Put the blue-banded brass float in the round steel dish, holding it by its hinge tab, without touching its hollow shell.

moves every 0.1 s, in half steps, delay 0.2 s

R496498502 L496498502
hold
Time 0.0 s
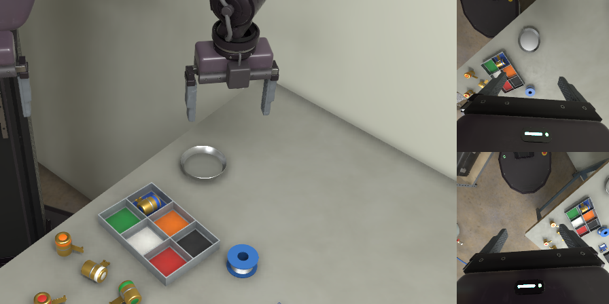C545 R421691456500600500598500521110e354581455 L511703477500600500598500521110e506592541

hold
hold
R498500501
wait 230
L489504497500506500460
L478512493500514500460
L464522487500524500460
L454528481500532500460
L450532479499536498460
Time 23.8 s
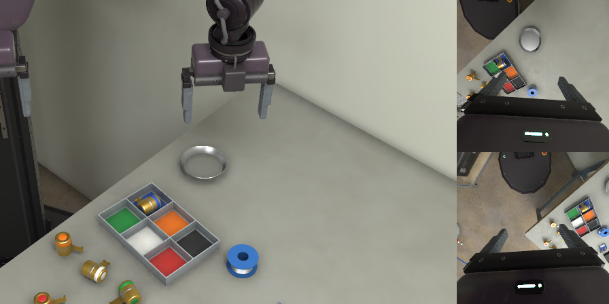C545 R421691456500600500598500521110e354581455 L508705476500600500599500513100e509593537

L451534481499536498469
L452534482498536501500e518518448
L454536481498534501500e515516442
L455538483500534500500
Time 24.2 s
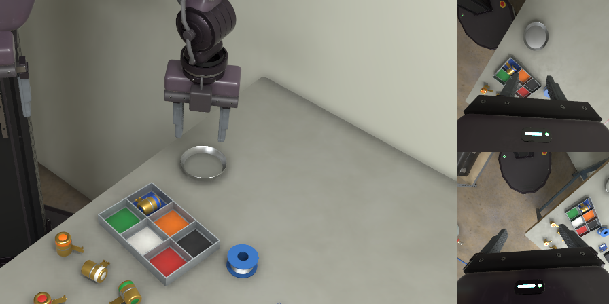C545 R421691456500600500598500521110e354581455 L498712471500600500599500486048e513597527

L455540483500536500500
L459542483498536501500
L463544486498534501500
L466548487500534500500
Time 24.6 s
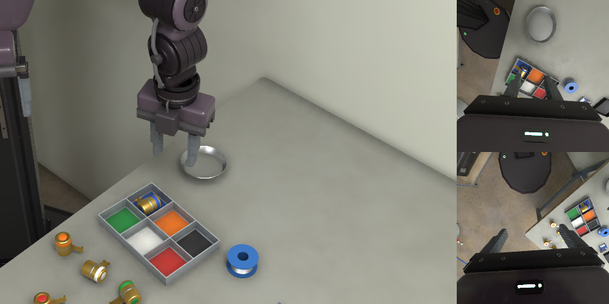C545 R421691456500600500598500521110e354581455 L488722467500600500591500459048e516602512

L469550489500534500500
L478544493498530501500
L486536496498524501500
L493528499499518498500
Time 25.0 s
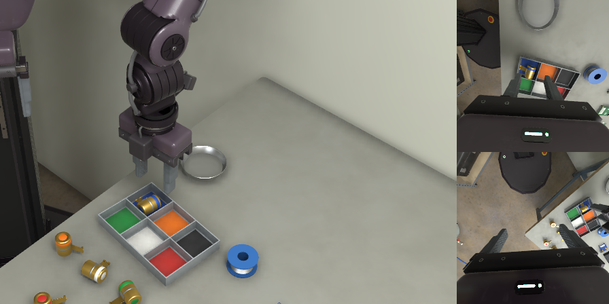C545 R421691456500600500598500521110e354581455 L482733464500600501578500437048e514606497

L496518502500512500500
L498508501
Le496498493
hold
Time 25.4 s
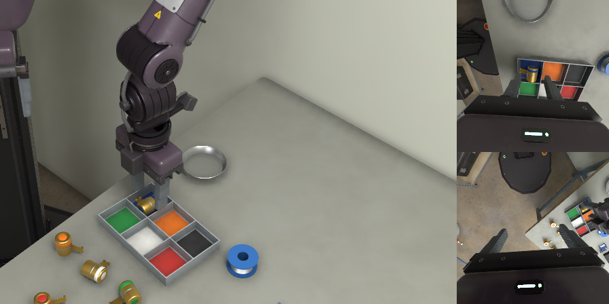C545 R421691456500600500598500521110e354581455 L481739463500600500569500428048e514609493

hold
hold
hold
L497496504
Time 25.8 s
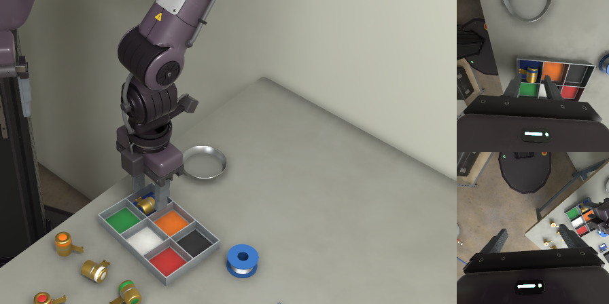C545 R421691456500600500598500521110e354581455 L480739463500600500570500428048e513608492

hold
hold
hold
hold
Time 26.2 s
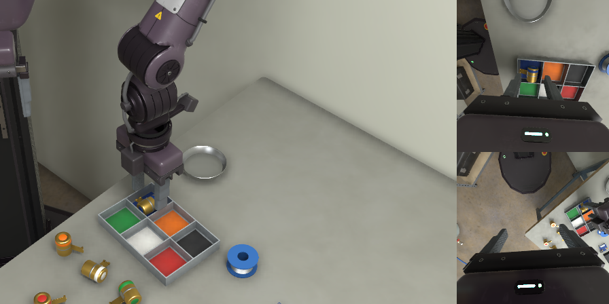C545 R421691456500600500598500521110e354581455 L480738463500600500570500428048e513608493

hold
hold
hold
hold
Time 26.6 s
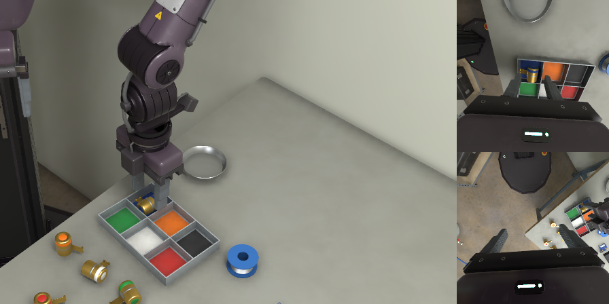C545 R421691456500600500598500521110e354581455 L480738463500600500570500428048e513608493

hold
hold
hold
hold
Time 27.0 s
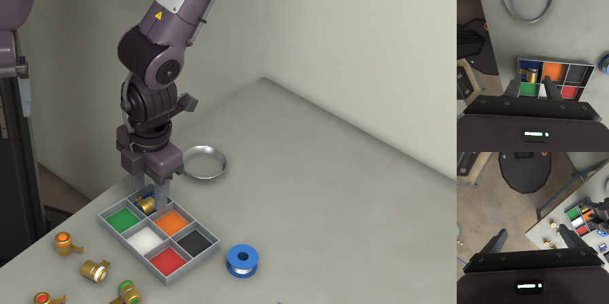C545 R421691456500600500598500521110e354581455 L480738463500600500570500428048e513608493

hold
hold
hold
hold
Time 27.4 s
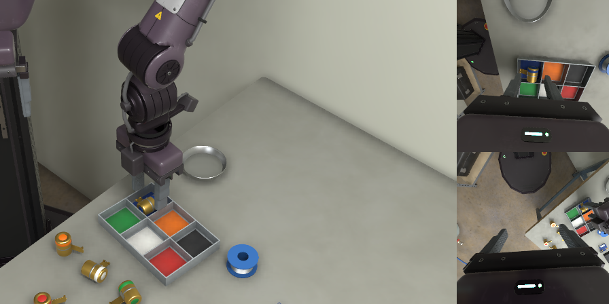C545 R421691456500600500598500521110e354581455 L480738463500600500570500428048e513608493

hold
hold
hold
hold
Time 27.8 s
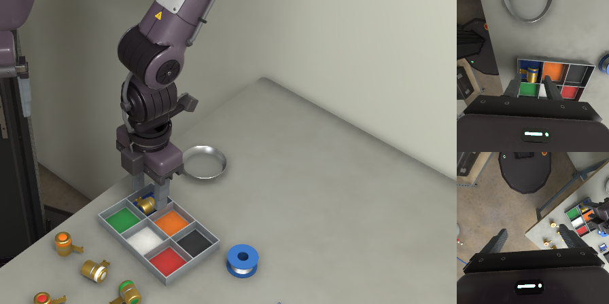C545 R421691456500600500598500521110e354581455 L480738463500600500570500428048e513608493

hold
hold
hold
hold
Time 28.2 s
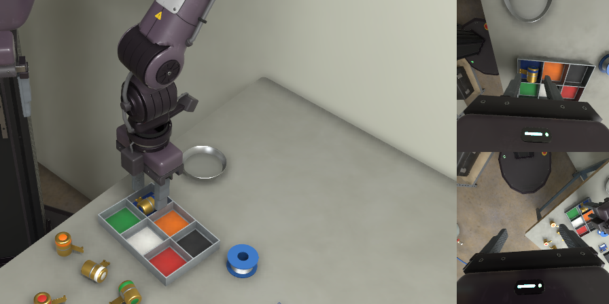C545 R421691456500600500598500521110e354581455 L480738463500600500570500428048e513608493

hold
hold
hold
hold
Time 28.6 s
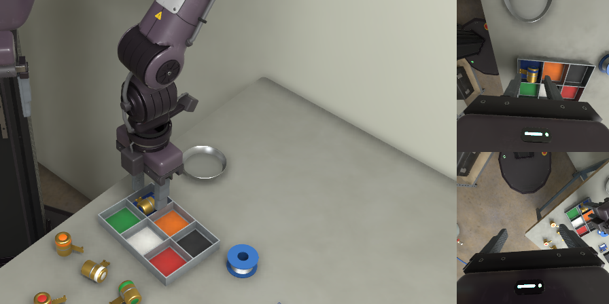C545 R421691456500600500598500521110e354581455 L480738463500600500570500428048e513608493

hold
hold
hold
hold
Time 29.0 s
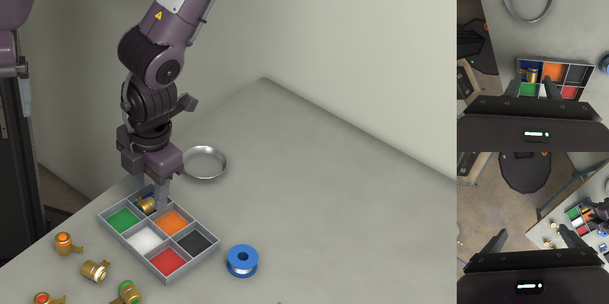C545 R421691456500600500598500521110e354581455 L480738463500600500570500428048e513608493

hold
hold
hold
hold
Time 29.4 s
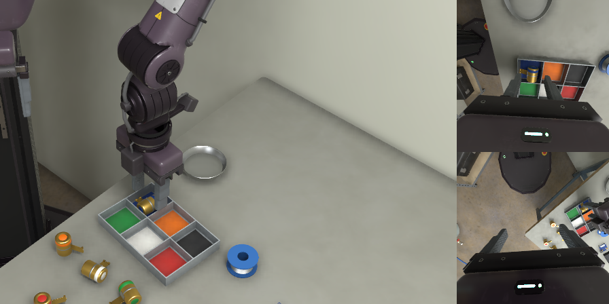C545 R421691456500600500598500521110e354581455 L480738463500600500570500428048e513608493

hold
hold
hold
hold
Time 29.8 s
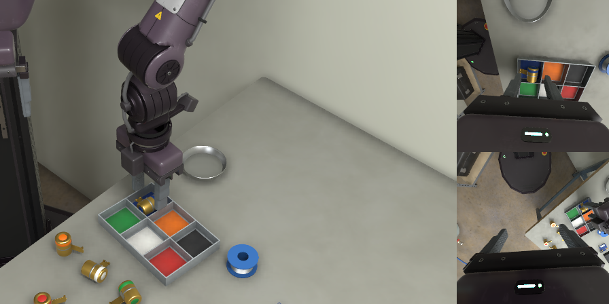C545 R421691456500600500598500521110e354581455 L480738463500600500570500428048e513608493

hold
hold
hold
hold
